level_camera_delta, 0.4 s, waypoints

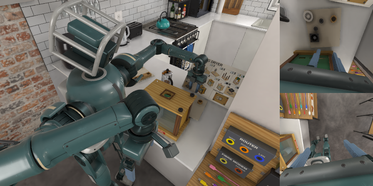R 3 461 248, 0 100 0, -46 0 -89, 110. L 348 690 848, 0 100 -1, 66 0 -75, 38. Base. Camera 899, 0 65 76, 100 0 0

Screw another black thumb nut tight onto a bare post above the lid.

R500500500 L523581559501446500500 B499500500
